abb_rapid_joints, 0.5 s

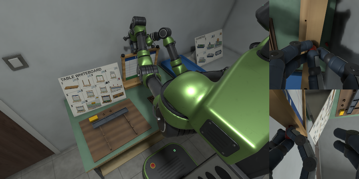R joints -5 42 94 29 -80 -141, 714 -14 328, 8 76 -64, -100 9 -2, 66, tips 0 -43 146, 12 40 146, -12 40 147. L joints -21 65 60 -11 -89 -165, 759 -14 316, -5 0 -100, 100 -3 -5, 5, tips 0 11 145, 12 -11 146, -12 -11 146. Torso joints 539. Base. Camera -41 460 874, 58 -35 -73, -51 -86 1
T_ROB_R: MoveAbsJ [-4.5,42.3,94.0,28.6,-80.3,-141.2], vmax, fine, tool0;
T_ROB_R: g_MoveTo 65.9;
T_ROB_R: Set_thumb [0.0,-42.7,145.9];
T_ROB_R: Set_index [11.5,40.1,146.5];
T_ROB_R: Set_middle [-11.5,40.4,146.7];
T_ROB_L: MoveAbsJ [-20.7,65.1,60.1,-11.4,-89.2,-164.8], vmax, fine, tool0;
T_ROB_L: g_MoveTo 5.0;
T_ROB_L: Set_thumb [0.0,11.2,145.3];
T_ROB_L: Set_index [11.5,-10.8,146.3];
T_ROB_L: Set_middle [-11.5,-10.9,146.1];
Set_torso [539.2];
Set_base [0.0,0.0,0.0];

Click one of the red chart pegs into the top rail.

T_ROB_R: MoveAbsJ [-4.5,41.3,94.4,28.6,-80.5,-141.2], vmax, fine, tool0;
T_ROB_R: g_MoveTo 52.1;
T_ROB_R: Set_thumb [0.0,-39.7,145.8];
T_ROB_R: Set_index [11.5,40.5,146.5];
T_ROB_R: Set_middle [-11.5,40.8,146.7];
T_ROB_L: MoveAbsJ [-20.8,65.0,59.9,-11.4,-88.9,-164.8], vmax, fine, tool0;
T_ROB_L: g_MoveTo 0.0;
T_ROB_L: Set_thumb [0.0,4.7,142.8];
T_ROB_L: Set_index [11.5,-2.9,143.4];
T_ROB_L: Set_middle [-11.5,-5.1,144.2];
Set_base [0.0,-0.1,0.0];
